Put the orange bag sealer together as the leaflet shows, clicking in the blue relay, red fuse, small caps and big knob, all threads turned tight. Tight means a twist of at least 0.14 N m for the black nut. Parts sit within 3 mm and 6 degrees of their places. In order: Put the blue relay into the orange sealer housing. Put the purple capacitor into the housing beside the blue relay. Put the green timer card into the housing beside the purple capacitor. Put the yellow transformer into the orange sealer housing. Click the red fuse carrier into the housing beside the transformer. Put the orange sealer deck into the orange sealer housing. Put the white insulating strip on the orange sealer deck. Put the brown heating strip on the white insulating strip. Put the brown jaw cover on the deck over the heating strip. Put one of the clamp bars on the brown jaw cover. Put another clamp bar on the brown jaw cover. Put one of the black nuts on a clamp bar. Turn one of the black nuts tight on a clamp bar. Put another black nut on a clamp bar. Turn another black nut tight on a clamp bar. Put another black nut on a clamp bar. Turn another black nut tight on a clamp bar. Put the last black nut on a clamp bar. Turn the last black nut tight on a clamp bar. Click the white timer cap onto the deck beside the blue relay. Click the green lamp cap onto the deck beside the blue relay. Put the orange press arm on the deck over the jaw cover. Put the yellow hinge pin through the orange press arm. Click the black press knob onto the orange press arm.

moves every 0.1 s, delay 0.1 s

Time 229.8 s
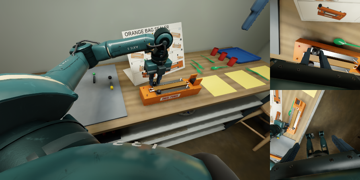C546 R569514298501600500583499444110e587472226 L526587346500600500592500538028e452547341 E534546

L500500500500448500500
L500500500500457500500
L500500500500471500487
L500500500500494500500
L500500500500516500500
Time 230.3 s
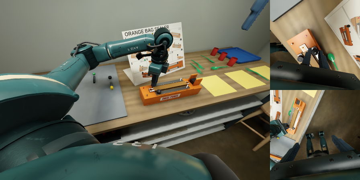C546 R568514298501600500583499444110e587472226 L526587346500600500543500590021e452548341 E534546

L500500500500536500500
L500500500500548500500
L500500500500553500500
L500500500500554500500
L500500500500554500500
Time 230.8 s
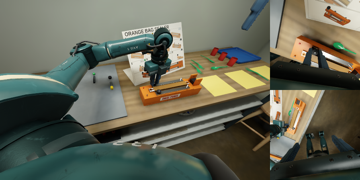C546 R568514298501600500583499444110e587472226 L526587346501600500593499537020e452547341 E534546

L500500500500554501500
L500500500500554501500
L500500500500554500500
L500500500500554500500
L500500500500554500500e500493501
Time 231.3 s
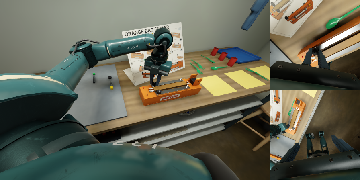C546 R568514298501600500583499444110e587472226 L526587346500600500582500443020e452546341 E534546

L500500500500554500500
L500500500500554500500
L500500500500554500500
L500500500500554500500
L500500500500554500500
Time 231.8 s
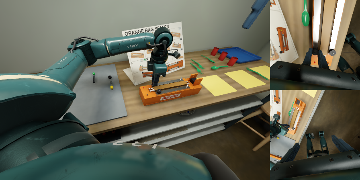C546 R568514298501600500583499444110e587472226 L526586346501600500498500400020e451544341 E534546

L500500500500554500500
L500500500500554500500
L500500500500554501500
L500500500500554501500
L500500500500554500500
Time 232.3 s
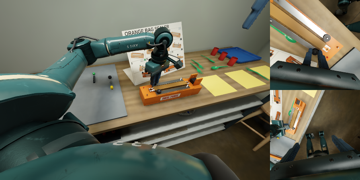C546 R568514298501600500583499444110e587472226 L526586346500600500416500446020e451543341 E534546

L500500500500554500500
L500500500500554500500
L500500500500554500500
L500500500500554500500
L500499500500554500500
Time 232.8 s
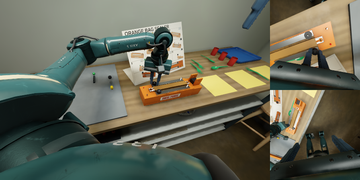C546 R568514298501600500583499444110e587472226 L526586346501600500408500540020e451543341 E534546

L500499500500552500500
L500499500500543500500
L500499500500531500500
L500499500500517500500
hold
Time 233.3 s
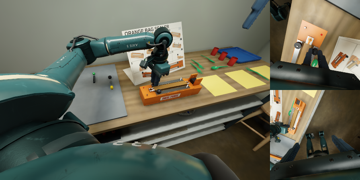C546 R569514298501600500583499444110e586472226 L526586346501600500461501592020e451542341 E534546

hold
hold
L500499500500489500510
L500499500500475500509
L500500500500460500500e500497500
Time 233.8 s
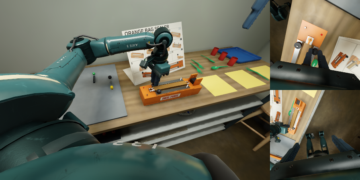C546 R569514298501600500583499444110e587472226 L526586346501600500453501588024e451542341 E534546

L500501499500449500500
L500500500500444500500
L500500500500443500500
L500500500500442500500
L500500500500443500500
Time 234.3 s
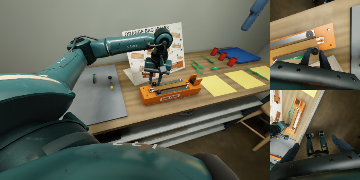C546 R569514298501600500583499444110e587472226 L526587346500600500401500513029e451543341 E534546

L500500500500443500500
L500500500500443500500
L500500500500443500500
L500500500500443500500
L500500500500442499500
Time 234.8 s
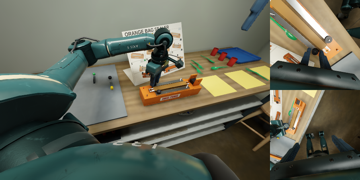C546 R569514298501600500583499444110e587473226 L526587346500600500438500421029e452544341 E534546

L500500500500442499500
L500500500500443500500e498500500
L500500500500443500500
L500500500500442500500
L500500500500442500500
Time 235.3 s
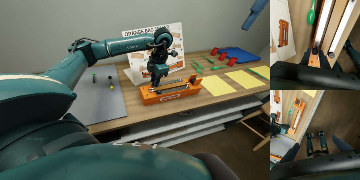C546 R569514298501600500583499444110e587472226 L526587346501600500537500407029e451545341 E534546

L500500500500443500500
L500500500500443500500
L500500500500443500500
L500500500500443500500
L500500500500443500500
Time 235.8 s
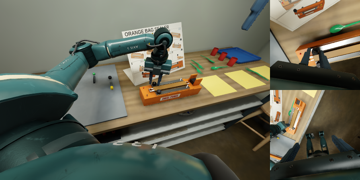C546 R568514298501600500583499444110e587472226 L526587346500600500599500485029e452546341 E534546

L500500500500444500500e499500500
L500500500500454500500
L500500500500468500485
L500500500500493500500
L500500500500516500500
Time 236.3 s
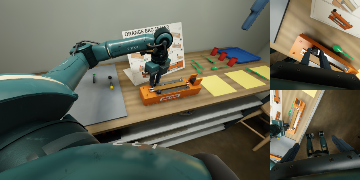C546 R569514298501600500583499444110e587472226 L526587346500600500580500559024e452547341 E534546

L500500500500535500500
L500500500500546500500
L500500500500551500500
L500500500500552500500
L500500500500553500500
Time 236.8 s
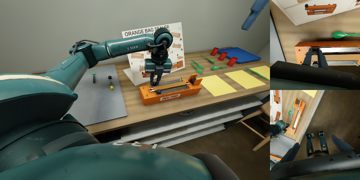C546 R568514298501600500583499444110e587472226 L526587346500600500600500491019e452546341 E534546

L500500500500552500500
L500500500500552500500
L500500500500552500500
L500500500500552500500
L500500500500553500500
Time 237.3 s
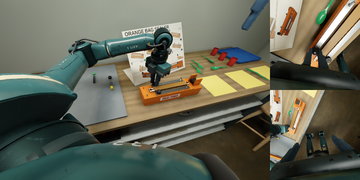C546 R568514298501600500583499444110e587472226 L526587346501600500551500414019e451545341 E534546

L500500500500553500500
L500500500500552500500
L500500500500552500500
L500500500500553500500
L500500500500553500500
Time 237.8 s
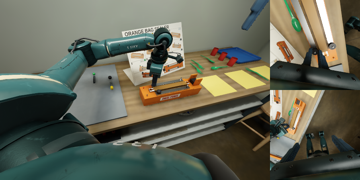C546 R568514298501600500583499444110e587472226 L526587346500600500460500408019e451545341 E534546

L500500500500551500500
L500500500500483500500
hold
hold
hold
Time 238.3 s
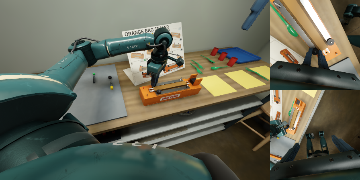C546 R569514298501600500583499444110e587472226 L526587346500600500447500415019e451545341 E534546

hold
L500500500500507500490
L500500500500516500500
L500500500500520500500
L500500500500519500500
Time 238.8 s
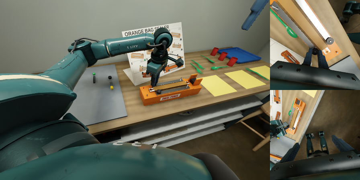C546 R569514298501600500583499444110e587472226 L526587346500600500436500423019e451545341 E534546

L500500500500513500500
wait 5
L500501500
hold
hold
L500501500500507500500
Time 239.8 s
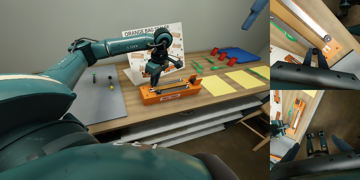C546 R569514298501600500583499444110e587472226 L526587346500600500426500433019e451545341 E534546

L500501500500513500500
L500501500500516500500
L500501500500515500500
L500501500500510500500
L500501500500505500500
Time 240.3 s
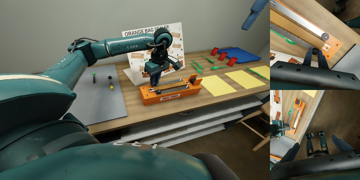C546 R568514298501600500583499444110e587472226 L526587346500600500415500447019e451544341 E534546

hold
hold
hold
L500501500500501500510
hold
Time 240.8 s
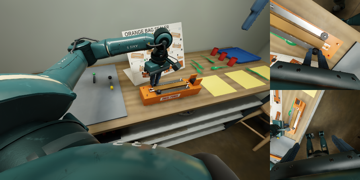C546 R569514298501600500583499444110e587472226 L526587346501600500413500450019e451544341 E534546

hold
hold
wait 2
L493487504500501500500
L484476508
L469477516500502500500
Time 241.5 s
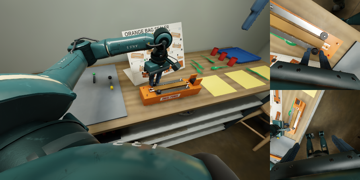C546 R569514298501600500583499444110e587472226 L525585346500600500413500451029e450544341 E534546

L457487522500502500506
L449494524500503500500
L448498522500504501500
L447499519500506501500
L447500517500507501500
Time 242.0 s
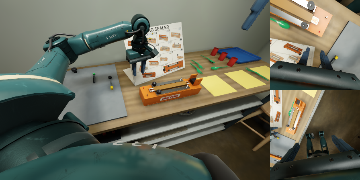C546 R568514298501600500583499444110e587472226 L503578357501600500410501456035e432541338 E534546

L447500519500506501500
L449501523500505501500
L450502527
L452505528500502500500
L457512526500502500500
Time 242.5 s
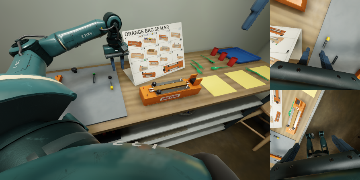C546 R569514298501600500583499444110e587472226 L475579368500600500407500464035e413539328 E534546

L464520522500502500500
L478525513
L492525504
L499516500
hold
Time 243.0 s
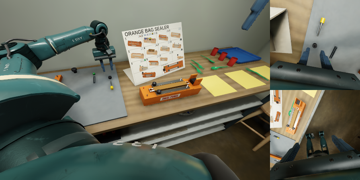C546 R569514298501600500583499444110e587472226 L460589377501600500406500467035e407540324 E534546

hold
hold
L501511500
L501522501
L501525501
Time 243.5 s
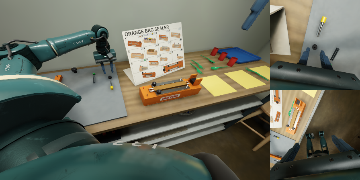C546 R568514298501600500583499444110e587472226 L460593377500600500406500467035e407541324 E534546

L501520501
L500516500
L499512500
L500507500
hold
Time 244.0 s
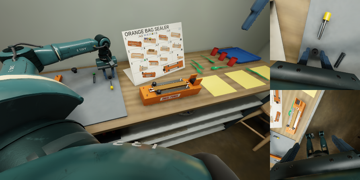C546 R568514298501600500583499444110e587472226 L460602377500600500406500467035e407543324 E534546

hold
L500500500500500500464
hold
hold
hold
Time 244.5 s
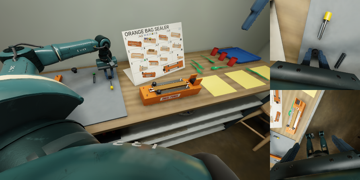C546 R568514298501600500583499444110e587472226 L461603377500600500406500467021e407543324 E534546

hold
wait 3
L500484500
L500468500e498489500
L500454500e500487501
L501450499500501501500
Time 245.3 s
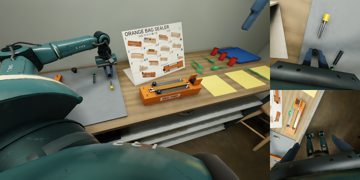C546 R569514298501600500583499444110e587472226 L461596377500600500406500467020e407541324 E534546

L509451497500503501500
L519459494500506500500
L533474489500509500500
L544488485500510500500
L550496483499511500500
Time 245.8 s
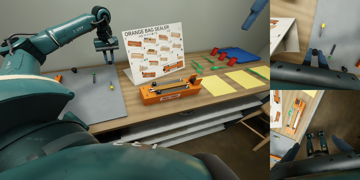C546 R568514298501600500583499444110e587472226 L468574375500600501403500474020e412537328 E534546

L551499483499512500500
L551501483500512500500
L551501483500511499500
L552500483500511499500
L551500483500511500500
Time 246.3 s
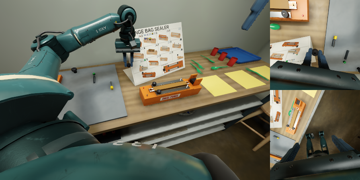C546 R568514298501600500583499444110e587472226 L492573366500600500400500493020e429539337 E534546

L551501483500512500500e539493510
L551501483500512499500e539488508
L551500483500511499500e541491506
L551500483500511500500
L551500483500511500500
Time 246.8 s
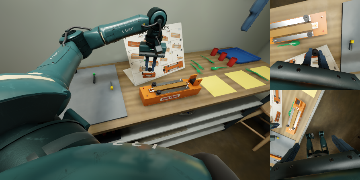C546 R568515298501600500583499444110e587473226 L522574356500600500401500516020e450536342 E534546

L551500483500512499500
L551500483500512499500
L551500483501511499500
L551502483501511500500
L548505483500511500500
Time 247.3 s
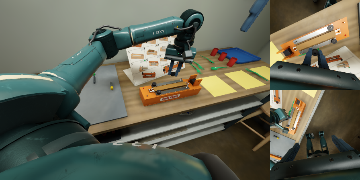C546 R568515298501600500583499444110e587473226 L549574347500600500407500536020e476535339 E534546

L538511487500509499500
L526516491500507499500
L513518496500504499500
L505516499
L500509500
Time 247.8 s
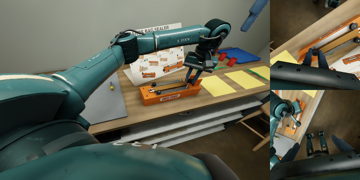C546 R569515298501600500583499444110e587473226 L567580341500600500413500550020e493536333 E534546

L499503500500500500500
hold
hold
L500501500
L500503501
L500505501
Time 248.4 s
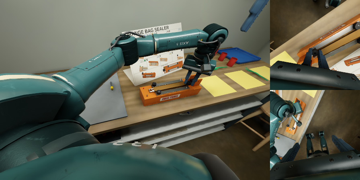C546 R568515298501600500583499444110e587473226 L567583341500600500413500550020e492537333 E534546

L500506500
L500506500
L500506500
L500506501
L500506500
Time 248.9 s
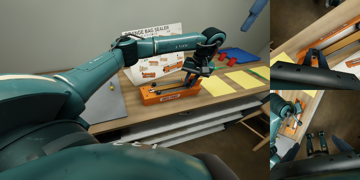C546 R569515298501600500583499444110e587473226 L567586342500600500413500550020e492539333 E534546

L500506500
L500506500
L500506500
L500507500
L500500500
